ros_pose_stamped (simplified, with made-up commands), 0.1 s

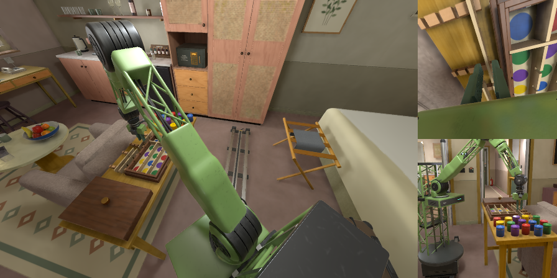R 860 117 51, 0 0 -100, -76 -65 0, 20. Base. Camera 6 147 754, 58 -42 -70, -59 -81 0
pose: {position: {x: 0.8598, y: 0.1175, z: 0.0509}, orientation: {x: 0.908, y: -0.418, z: -0.001, w: 0.001}}
gripper: {position: 0.0200}
base: {forward: 0.0000, left: 0.0000, turn_left: 0.000}

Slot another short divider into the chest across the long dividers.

pose: {position: {x: 0.8773, y: 0.0982, z: 0.0331}, orientation: {x: 0.909, y: -0.418, z: -0.001, w: 0.001}}
gripper: {position: 0.0195}
base: {forward: 0.0000, left: -0.0001, turn_left: 0.000}
